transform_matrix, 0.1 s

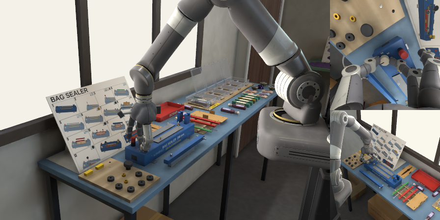R 576 22 67, 2 -2 -100, 62 -78 2, 21, tips 0 -24 175, 30 95 175, 0 20 176, -30 106 172. Base. Camera 196 1032 595, 27 -90 -34, -96 -29 3
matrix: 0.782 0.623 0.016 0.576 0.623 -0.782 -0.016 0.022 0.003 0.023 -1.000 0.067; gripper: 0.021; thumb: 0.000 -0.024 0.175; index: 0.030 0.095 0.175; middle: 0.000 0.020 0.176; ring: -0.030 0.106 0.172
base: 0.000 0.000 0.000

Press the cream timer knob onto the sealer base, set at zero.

matrix: 0.782 0.623 0.013 0.575 0.623 -0.782 -0.016 0.022 0.000 0.021 -1.000 0.059; gripper: 0.006; thumb: 0.000 0.003 0.162; index: 0.030 0.094 0.176; middle: 0.000 -0.020 0.155; ring: -0.030 0.102 0.173
